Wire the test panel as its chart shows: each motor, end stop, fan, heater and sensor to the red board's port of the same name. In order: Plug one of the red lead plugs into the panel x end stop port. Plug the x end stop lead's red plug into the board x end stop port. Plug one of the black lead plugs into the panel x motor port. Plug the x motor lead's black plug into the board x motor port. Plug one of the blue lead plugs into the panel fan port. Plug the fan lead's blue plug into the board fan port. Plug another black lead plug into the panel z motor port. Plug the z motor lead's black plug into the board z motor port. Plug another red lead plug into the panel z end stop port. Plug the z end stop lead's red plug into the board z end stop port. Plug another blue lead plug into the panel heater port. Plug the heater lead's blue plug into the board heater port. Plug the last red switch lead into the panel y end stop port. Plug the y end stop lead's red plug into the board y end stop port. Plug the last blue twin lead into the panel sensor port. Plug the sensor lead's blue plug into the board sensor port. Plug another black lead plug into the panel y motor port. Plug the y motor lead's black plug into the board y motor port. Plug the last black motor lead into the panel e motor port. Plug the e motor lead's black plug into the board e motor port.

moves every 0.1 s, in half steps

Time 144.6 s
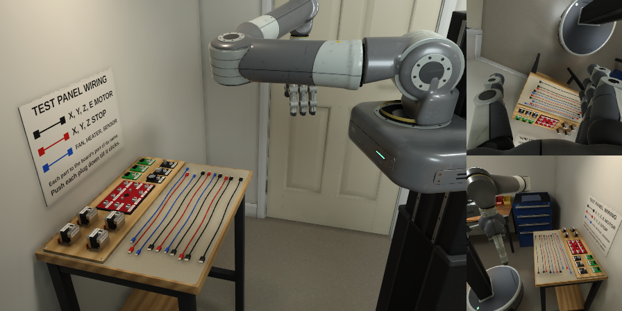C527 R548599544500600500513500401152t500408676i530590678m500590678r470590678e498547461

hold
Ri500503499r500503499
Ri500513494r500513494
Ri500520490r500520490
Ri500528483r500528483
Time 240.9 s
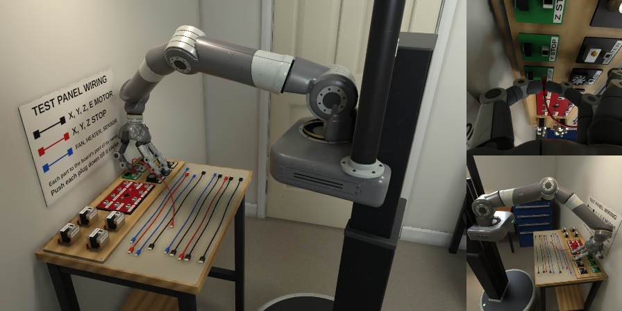C527 R405665547492596473596500473004t500485658i530618663m500512660r470615665e468550501

Rr500502498
hold
Rt500503499i500498502m500495498r500498502
Ri500499501r500496503
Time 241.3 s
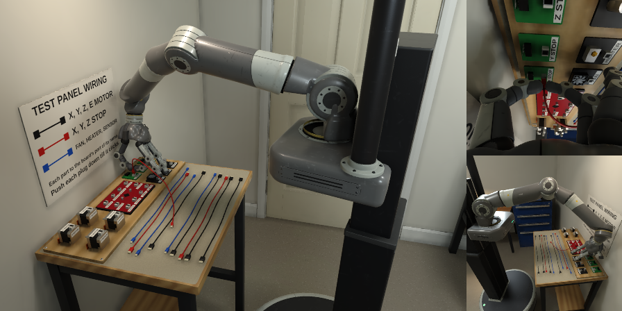C527 R405665547492596473596500473004t500485658i530614666m500512660r470617664e468550501

Ri500501500r500497502
Rr500501499
Ri500502499r500501499
Ri500503498r500501499
Ri500504497m500495497
Rr500501499
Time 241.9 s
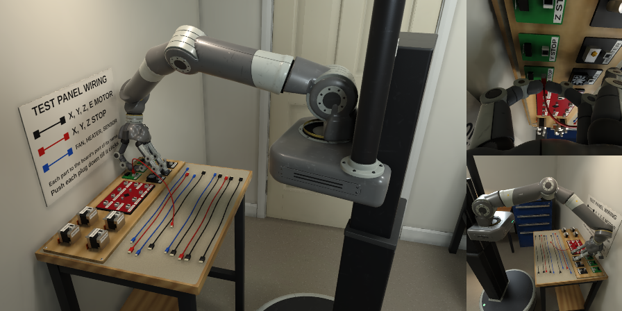C527 R405665547492596473596500473003t500485658i530616664m500512660r470615665e468550501

R499504502i500503497
R499506502r500502499
R500508500
R500512500m500495498
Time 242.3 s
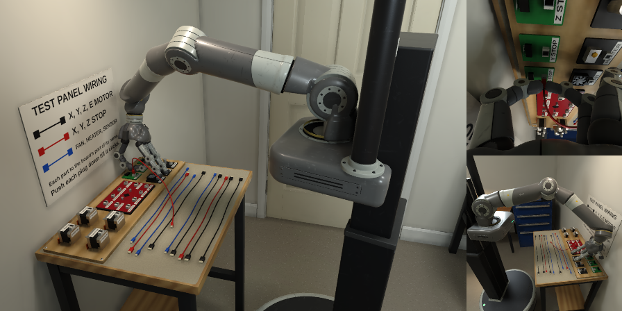C527 R405666547492596473596501473003t500485658i530615665m500512660r470617663e468550501

R502514501i500505496
R503514499r500501499
hold
hold
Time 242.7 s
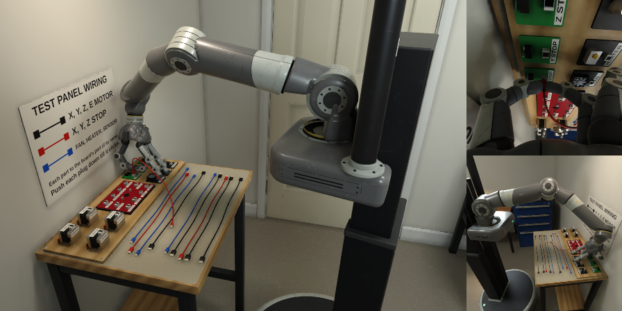C527 R405666547492596473596501473003t500485657i530618663m500512659r470618663e468551501

R501504498
R501498498
R501496498
R500498500
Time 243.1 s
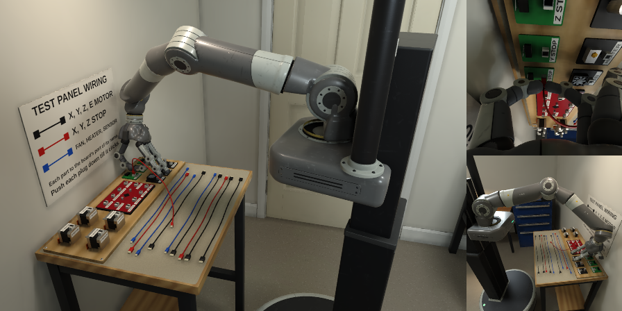C527 R405666547492596473596500473003t500485658i530618663m500511660r470618663e468550501

R500500500r500499501
Rt500504498m500494497
Ri500501499r500498502
R502504501m500493496r500499501
R502506501t500505497i500501499m500492496
